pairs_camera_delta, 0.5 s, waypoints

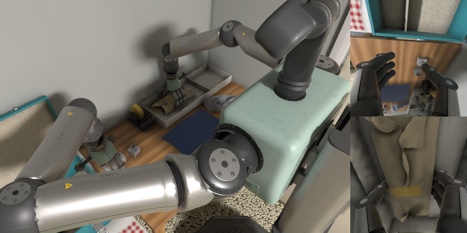R -14 -90 1343, 3 72 69, 71 47 -53, 84, tips 0 -52 145, 23 50 146, 0 50 147, -23 51 147. L -235 169 898, 3 58 82, -72 -55 42, 59, tips 0 39 145, 23 -38 147, 0 -38 147, -23 -37 147. Base. Camera 886, -3 -72 -69

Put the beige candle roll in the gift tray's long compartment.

R: position x=+0 y=+0 z=+0 rotation rx=+0.0 ry=+0.0 rz=-0.1 grip=+13 thumb thumb_x=+0 thumb_y=-7 thumb_z=+0 index index_x=+0 index_y=+7 index_z=+0 middle middle_x=+0 middle_y=+6 middle_z=+0 ring ring_x=+0 ring_y=+6 ring_z=+0 | L: position x=+0 y=+0 z=+0 grip=+1 thumb thumb_x=+0 thumb_y=+0 thumb_z=+0 middle middle_x=+0 middle_y=+0 middle_z=+0 ring ring_x=+0 ring_y=+0 ring_z=+0 | base forward=+0 left=+0 turn_left=+0.0
